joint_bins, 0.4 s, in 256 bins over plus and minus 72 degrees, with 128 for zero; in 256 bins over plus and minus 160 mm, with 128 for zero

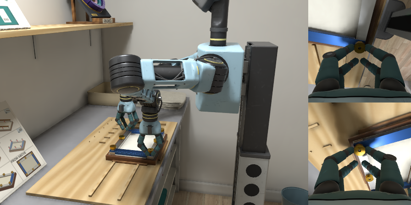R joints 66 33 -81 98 -110 89 80, 456 -103 890, 0 0 -100, -96 29 0, 21, tips 18 -19 131, 19 19 131, -19 12 129, -19 -12 129. L joints 102 41 -127 137 -106 64 -73, 288 128 890, -1 0 -100, -98 -18 1, 20, tips 19 18 131, 19 -18 131, -19 -9 128, -19 9 128. Torso joints 735. Base. Camera 56 1143 1403, 20 -94 -29, -98 -21 0

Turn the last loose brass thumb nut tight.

121 129 137 125 123 132 207 15 128 130 127 128 126 127 128 126 128 128 130 128 133 120 124 122 133 122 41 13 128 130 129 128 126 129 128 126 129 128 131 129 130 128 128 128
